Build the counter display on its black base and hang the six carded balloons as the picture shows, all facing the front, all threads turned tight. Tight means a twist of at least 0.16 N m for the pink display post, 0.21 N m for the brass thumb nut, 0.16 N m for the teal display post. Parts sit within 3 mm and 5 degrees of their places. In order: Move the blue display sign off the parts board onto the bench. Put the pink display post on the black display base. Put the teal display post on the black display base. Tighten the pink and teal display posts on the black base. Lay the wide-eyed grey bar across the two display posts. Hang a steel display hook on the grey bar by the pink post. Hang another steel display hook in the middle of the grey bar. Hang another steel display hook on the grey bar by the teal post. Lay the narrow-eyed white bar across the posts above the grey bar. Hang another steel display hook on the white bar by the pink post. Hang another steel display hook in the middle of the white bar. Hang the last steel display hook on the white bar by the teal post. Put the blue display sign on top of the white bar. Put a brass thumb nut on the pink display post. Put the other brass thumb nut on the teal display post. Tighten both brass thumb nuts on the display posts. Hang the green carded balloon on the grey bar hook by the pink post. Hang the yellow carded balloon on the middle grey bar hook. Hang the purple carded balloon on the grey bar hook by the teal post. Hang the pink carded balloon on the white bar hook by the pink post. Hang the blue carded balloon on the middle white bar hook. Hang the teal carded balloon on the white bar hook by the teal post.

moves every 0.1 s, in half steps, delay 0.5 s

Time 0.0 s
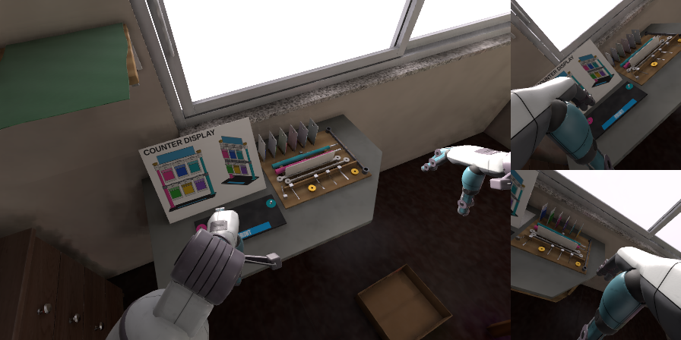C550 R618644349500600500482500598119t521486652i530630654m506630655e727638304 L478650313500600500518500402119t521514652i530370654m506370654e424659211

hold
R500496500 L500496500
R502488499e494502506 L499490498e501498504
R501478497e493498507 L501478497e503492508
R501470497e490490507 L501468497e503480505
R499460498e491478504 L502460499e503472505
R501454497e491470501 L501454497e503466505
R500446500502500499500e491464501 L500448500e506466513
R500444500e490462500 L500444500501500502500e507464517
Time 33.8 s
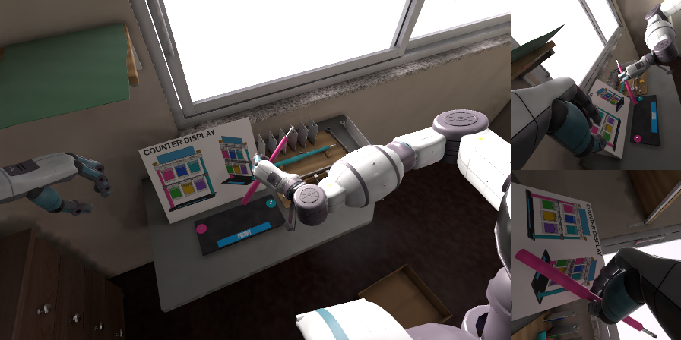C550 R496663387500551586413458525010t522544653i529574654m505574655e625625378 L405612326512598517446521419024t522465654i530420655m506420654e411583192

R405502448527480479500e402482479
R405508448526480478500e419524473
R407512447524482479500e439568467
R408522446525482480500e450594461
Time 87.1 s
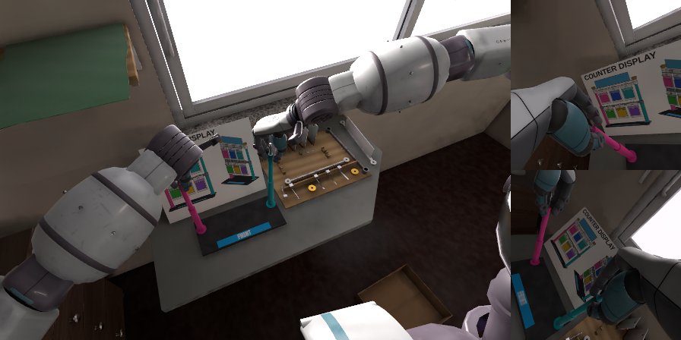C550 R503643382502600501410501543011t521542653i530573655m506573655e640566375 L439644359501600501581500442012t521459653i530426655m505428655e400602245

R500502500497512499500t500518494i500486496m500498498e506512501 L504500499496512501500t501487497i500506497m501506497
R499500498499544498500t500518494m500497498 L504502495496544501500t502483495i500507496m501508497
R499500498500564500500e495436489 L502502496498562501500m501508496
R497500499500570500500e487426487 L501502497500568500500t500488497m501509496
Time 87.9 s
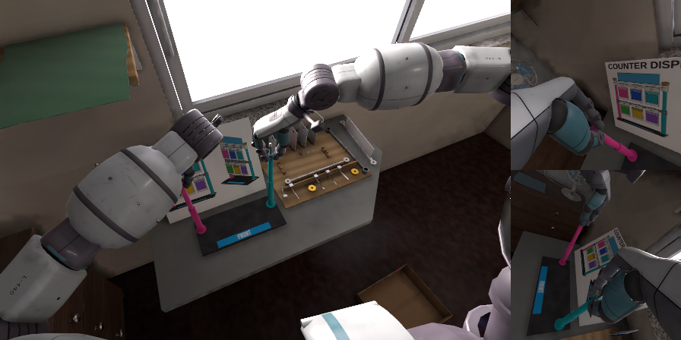C550 R503643382501600500403501524004t520545653i531569655m505569654e643576377 L439644360499600500592500460002t524456652i530436653m506431655e401603253

R497500502502586499500e422466495 L496502498502588496500
R495500503502586499500 L496502498502588496500
R497500502502584496500e405474492 L495502496502584496500
R497502502502582496500 L494502499502580496500
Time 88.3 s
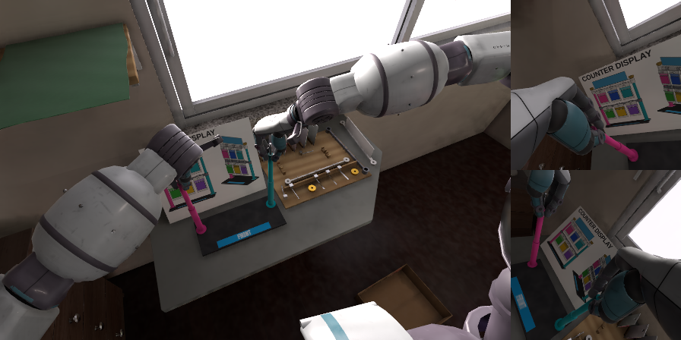C550 R503644382500600499427501569004t520545653i531569655m505570654e637567376 L439644359499600499560500420002t524456653i530436653m506432655e400601237

R497502502501580497500e407484488 L493502500502580496500t496487496m500508496
R497502502499578496500 L493500500501580497500
R498502504499578496500t504515495m501497499 L493500500501580497500t496488496i499505498
R498502501499556496500t502507498i499495498m500499499 L492500503501558497500t498495498i499503499m501503498
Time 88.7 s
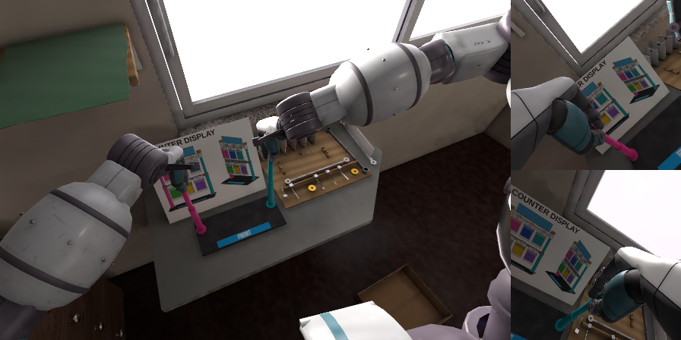C550 R503644382499600500479500598004t520545653i531569655m505570654e621562375 L439644358499600499503499400002t524456653i530436653m506432655e400599226

R498502501501526497500t499500500i500501500m499500500 Lt500501500i500501500m501500500
Rt500499500m500501500 Li501500500m501499500
R502502499499498498500t500499500 Lt499501500
R502502499499476498500t500499500i500501500m500501500e520492501 L497502502500478500500t499501500i500499500m500499500
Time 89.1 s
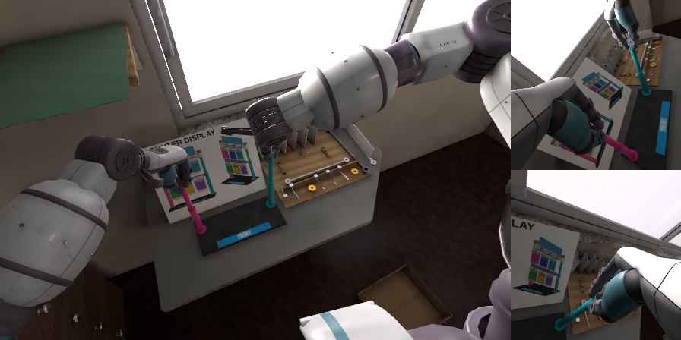C550 R502644383500600500535500594004t520545653i531569655m505570654e604561373 L439645358499600500450499414002t524455653i530435653m505432655e400599227

R500502500500446500500t500498500i500502500m500502500 L496502505500448500500t499502500i499498500m500498500
R501500497500426500500t500494500i500507500m500507500e570492508 L498502504498426501500t498506500i500492500m500493500
R503500498498420501500t501494500i499508499m500509500 L499502503500420500500t497508500i500488500m500490499
R502500499498420501500t501497500i499506499m500506500e589506510 L499502503500418500500t497506500i499487500m500493499
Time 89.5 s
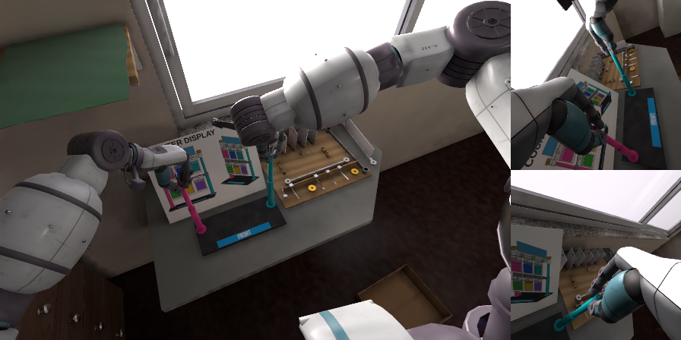C550 R502644383501600500545500589007t520543653i531571655m505571654e600562373 L439644358500600500440500420005t526457653i531435654m506430655e400600229

R500500500499418503500i499502500m500501501e592508508 L499502503500418500500t498502500i499493500m500498499
R500498500499416503500i500499500 L501500502500416500500t499498500i499499501
R504498499498412504500e594530507 L503500501499414503500t499497500m500501500
R504500499497412502500t500504500i500497500m501498500e588520501 L502500503499414503500t499497500i500499500m500502500e495508568
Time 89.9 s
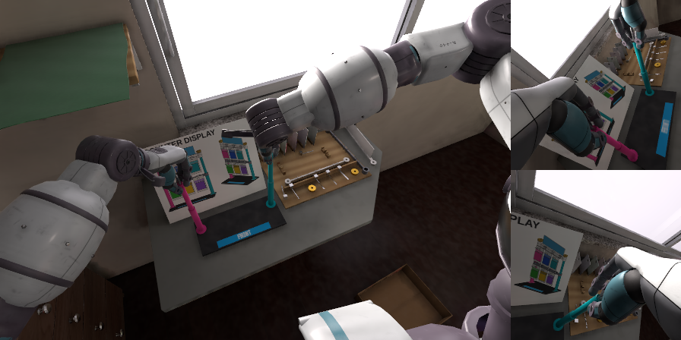C550 R503644382502600500502500600018t520539653i531576655m505577654e612561374 L439645359500600499480499402016t524463653i531428654m506424655e401599225

R504498502498418504500t500506500i500495500m501495500e570508496 L501498504499420503500t499496500i500502500m500504500
R502498503498424504500i500495500m500494500 L499498503497424502500t500496500i500504500m500505500
R501498502498428504500t500505500i500494500m500495500 L500502500497428502500t500496500i500503500m500505500
R501500502497430502500t500500499i500495500m500494500 L501502502497430502500t500496500i500505500m500505500
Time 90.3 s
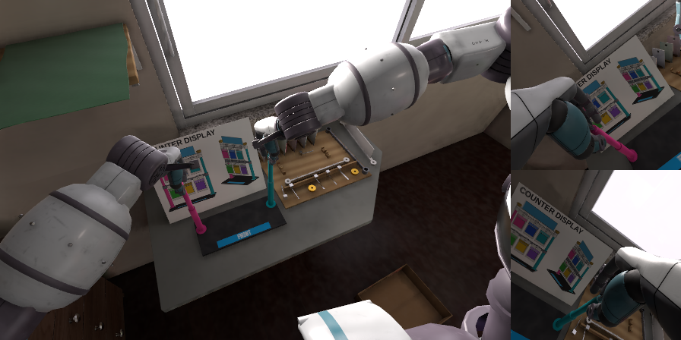C550 R502644382502600501446501584020t521538653i530578655m505578655e629564375 L439645359501600500538499408022t522464653i530421654m506422654e400600229

R502500503497432502500i500494500m500494500 L501500502497432502500t500501500i500504500m500505500
R502500503497432502500t500503499i500498499m500499499e517580515 L501500502496434501500i500504500m500505500
R502500503497450502500t500510498i499495498m500499499e510586515 L501500502497450502500i500505500m500500499
R501502502498476501500t501517496i499491496m500499498e502566511 Li500505500m500499499
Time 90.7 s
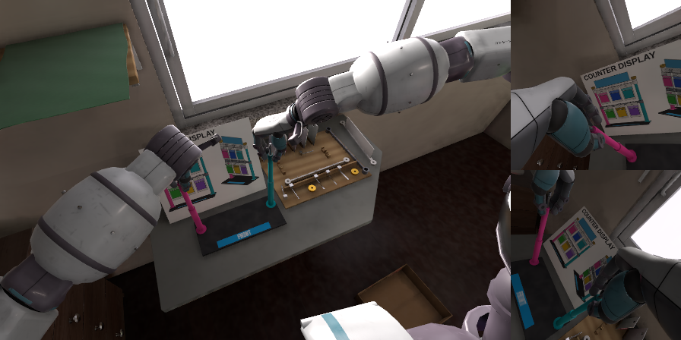C550 R503644382502600501410501544009t521543654i530573655m506573655e640567375 L439644359501600501581500441014t521460653i530424654m506427654e400602244

R500500500500510500500t501518494i499488495m500497498 L502500499497510502500i500505500
R497498499500542500500 L501500497497542499500i500505500e495488460
R497498499501562502500t501516495m500496498e498438489 L501502497497562499500t501494499i500503499m500503499
R497498499501568502500t501515495e489430488 L501502497500568500500t501487497i499506497m500505498
